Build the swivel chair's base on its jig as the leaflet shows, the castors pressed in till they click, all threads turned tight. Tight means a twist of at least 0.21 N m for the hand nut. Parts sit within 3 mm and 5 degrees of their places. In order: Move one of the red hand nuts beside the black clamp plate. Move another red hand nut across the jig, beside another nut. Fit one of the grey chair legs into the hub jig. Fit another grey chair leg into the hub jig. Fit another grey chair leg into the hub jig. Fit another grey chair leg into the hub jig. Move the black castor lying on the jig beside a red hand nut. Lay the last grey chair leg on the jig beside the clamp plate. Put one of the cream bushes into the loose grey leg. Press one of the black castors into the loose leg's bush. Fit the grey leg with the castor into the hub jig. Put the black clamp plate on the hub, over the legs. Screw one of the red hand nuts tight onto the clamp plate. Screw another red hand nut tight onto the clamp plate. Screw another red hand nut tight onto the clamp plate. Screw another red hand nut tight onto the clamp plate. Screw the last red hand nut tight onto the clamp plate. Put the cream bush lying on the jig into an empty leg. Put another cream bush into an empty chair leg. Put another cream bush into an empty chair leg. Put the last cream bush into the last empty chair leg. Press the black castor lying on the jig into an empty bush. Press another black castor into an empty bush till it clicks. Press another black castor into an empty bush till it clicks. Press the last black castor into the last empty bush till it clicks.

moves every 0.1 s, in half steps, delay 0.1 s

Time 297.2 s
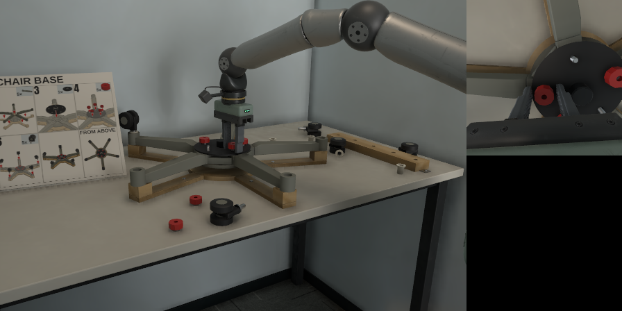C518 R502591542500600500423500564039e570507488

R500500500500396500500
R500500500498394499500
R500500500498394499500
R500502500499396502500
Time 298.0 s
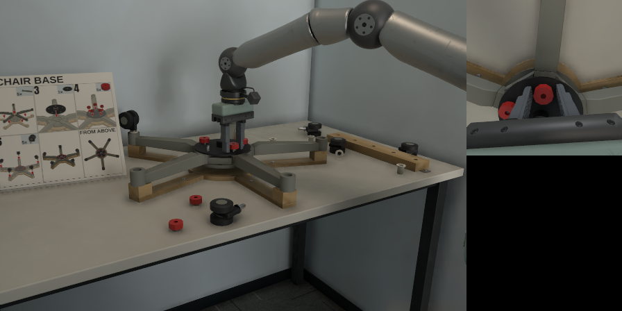C518 R502591542500600500440500420039e574507495

R502500501500396500500
R500500500500396500500
R500500500500396500500
R500500500500394500500
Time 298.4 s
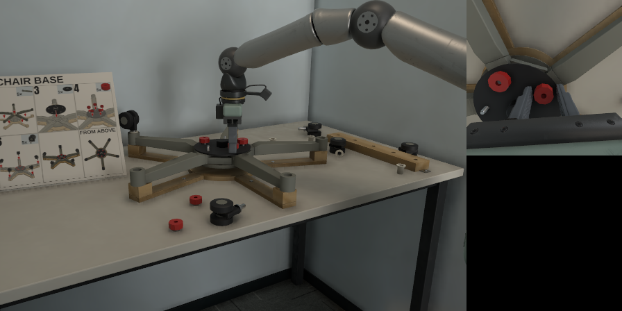C518 R502591542500600500516500401039e577508498

R500500500499396502500
R500500500499396502500
R500500500502396501500
R500500500502396501500
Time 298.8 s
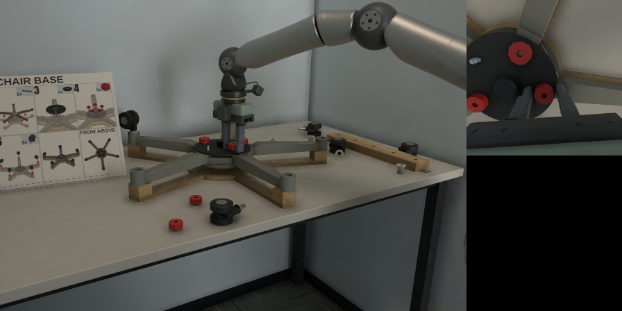C518 R502591542500600499582500443039e579508501

R500500500500394500500
R500500500500396500500
R500500500500404500500
R502500501500440500500
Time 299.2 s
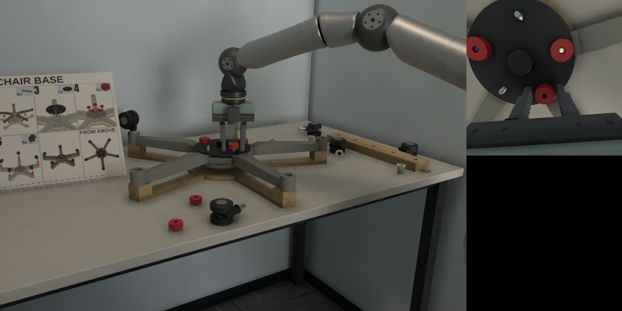C518 R502591542500600500599500511039e580509503

hold
R498500499
R498500499500500500461
hold
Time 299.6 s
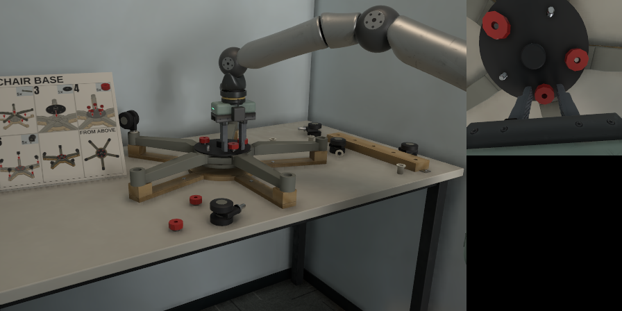C518 R502591542500600500593500537038e581510504

hold
hold
R498500499499508502500
R498500499499546502500
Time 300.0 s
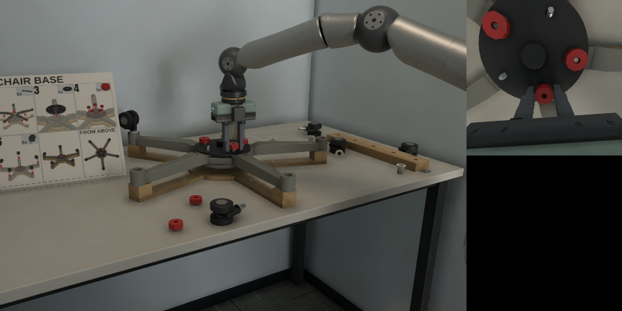C518 R502591542500600500593500536029e581510504

R498500499500586500500
R498500499500600500500
R498500499500604500500
R498500499500606500500
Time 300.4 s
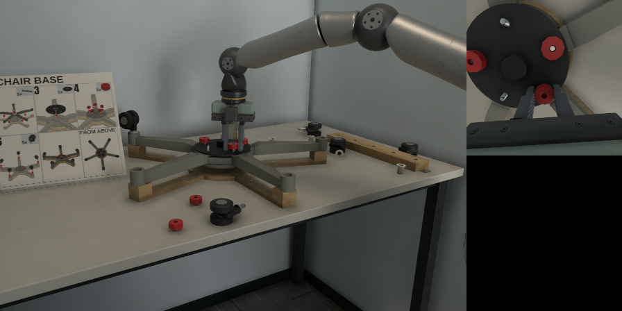C518 R502591542500600500593500464029e579508501

R498500499500604500500
R498500499500604500500
R498500499500604500500
R498500499500604500500
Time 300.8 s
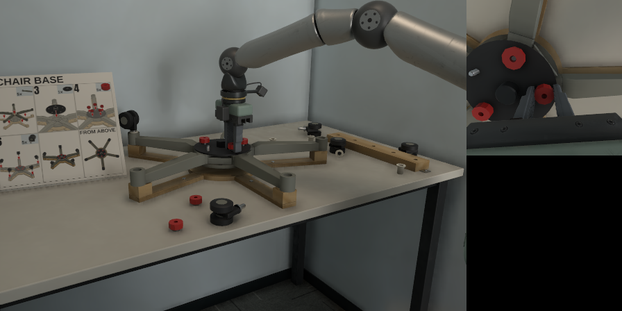C518 R502591542500600500539500408029e577507498

R498500499500606500500
R498500499498606499500
R498500499498604499500
R498500499500604500500
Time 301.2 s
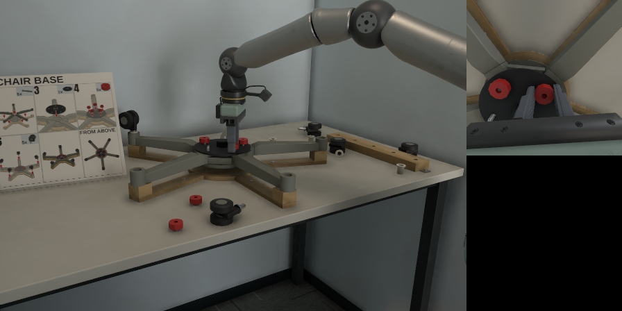C518 R502591542500600500469500405029e575507495

R498500499500604500500
R498500499500604500500
R498500499500606500500
R498500499500604500500
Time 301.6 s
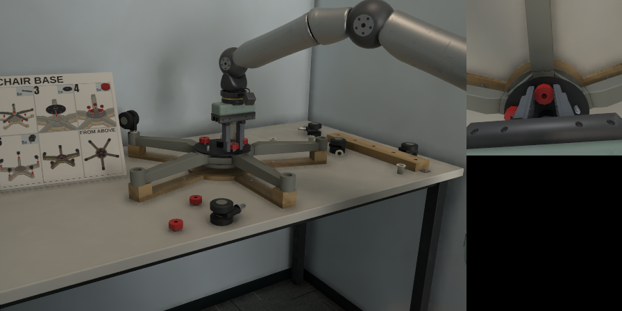C518 R502591543500600500406500466029e572507491

R498500499500604500500
R498500499500606500500
R498500499500604500500
R498500499498604499500
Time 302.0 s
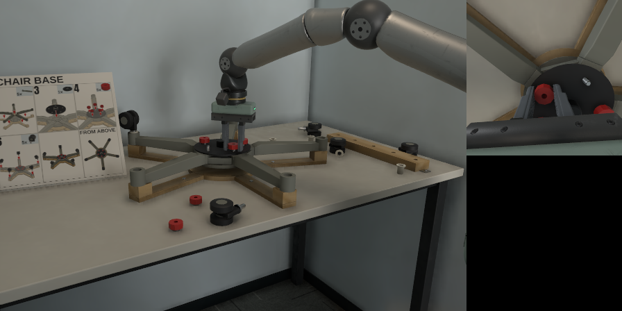C518 R502591543500600500410500544029e570507488

R497500497498604499500
R497500497500604500500
R497500497500604500500
R498500499500606500500
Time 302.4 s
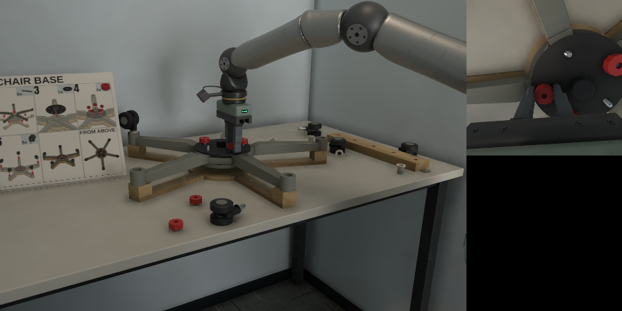C518 R502591542500600500460500592029e568508485

R498500499500606500500
R498500499500604500500
R497498497500596500500
R498498499500560500500
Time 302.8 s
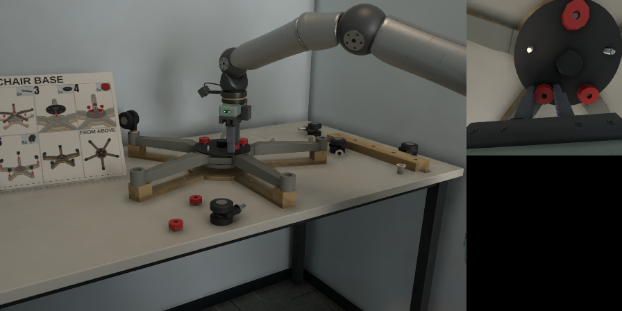C518 R502591542500600500546500589029e566510482

R498498499500520500500
hold
hold
R498498499500498500510
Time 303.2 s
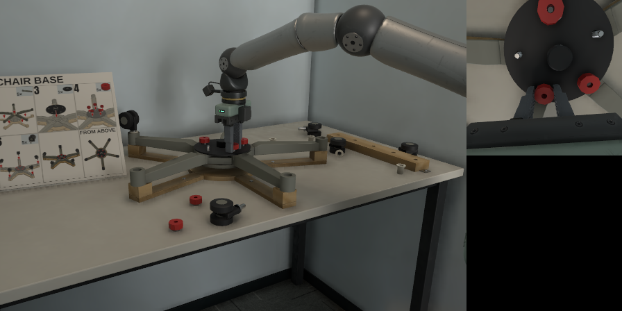C518 R502591542500600500554500584029e565510481

hold
R500500500
hold
R500502500500476500500
R500500500500434500500
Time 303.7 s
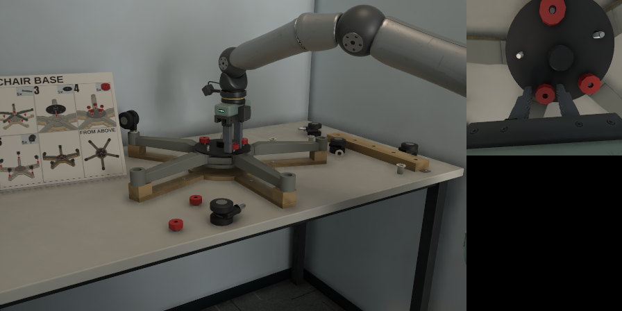C518 R502591542500600500551500586039e566510482

R502500501500404500500
R502500501500396500500
R500500500500396500500
R500500500500396500500
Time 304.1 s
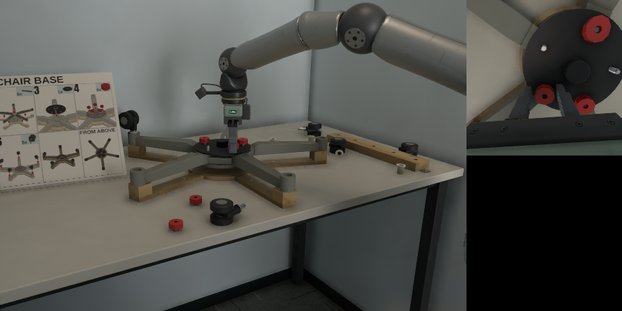C518 R502591542500600500483500598039e568508485

R500500500500396500500
R500500500500396500500
R500500500500396500500
R500500500500394500500
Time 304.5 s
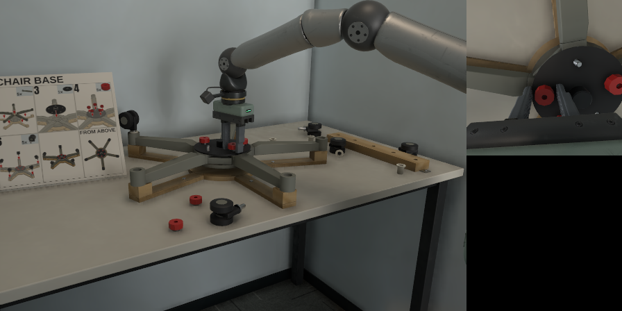C518 R502591542500600500417500556039e570507488

R500500500500394500500
R500500500500396500500
R500500500500396500500
R500500500498396499500
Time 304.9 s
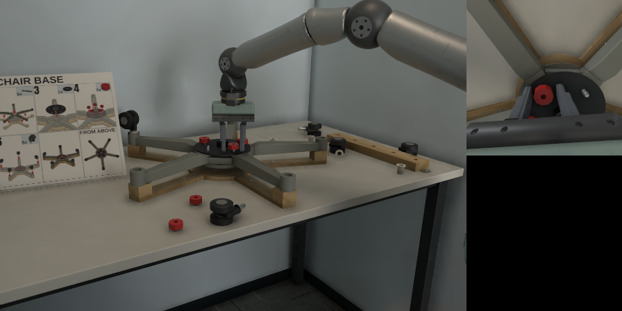C518 R502591542500600500402500478039e572507491

R502500501500396500500
R500500500500396500500
R500498500500396500500
R500500500500396500500
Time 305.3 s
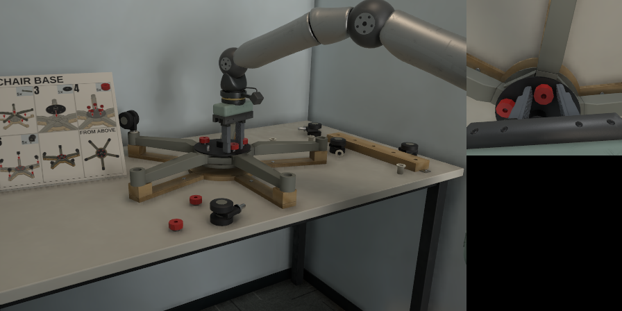C518 R502591542500600500448500415039e575507494

R502500501500396500500
R500500500500396500500
R500502500500394500500
R501500498500394500500
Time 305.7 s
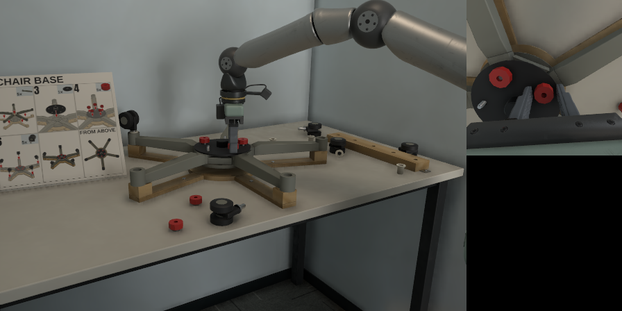C518 R502591542500600500526500403039e577507498

R500500500500396500500
R500500500500396500500
R500502500500396500500
R500500500500396500500
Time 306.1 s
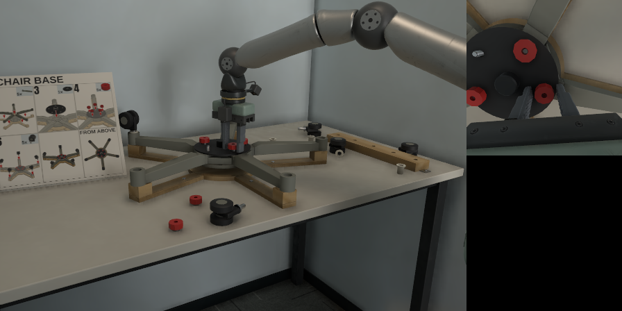C518 R502591542500600500588500452039e579508501

R500500500500396500500
R500500500499396502500
R500500500499420502500
R500500500500462500500
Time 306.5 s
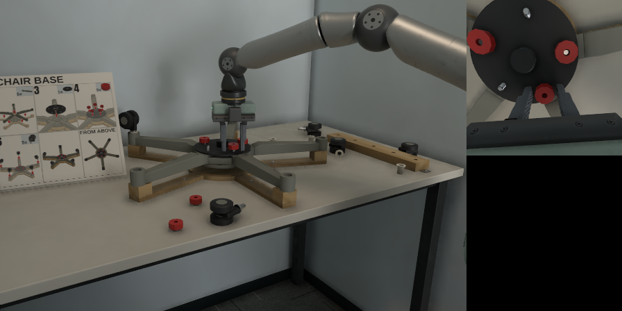C518 R502591542500600499596500528039e581510504

hold
hold
R499500502500502500461
hold
